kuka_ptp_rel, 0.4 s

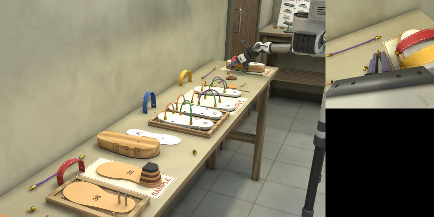R joints 100 75 -96 78 -83 30 -25, 712 -528 44, 80 -11 -59, -14 -99 0, 10. Torso joints 676. Base. Camera 74 1677 659, 42 -83 -37, -89 -45 0

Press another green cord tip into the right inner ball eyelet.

PTP_REL {A1 2.24, A2 11.08, A3 2.23, A4 4.67, A5 5.07, A6 14.48, A7 2.92}
GRIP(0.5)
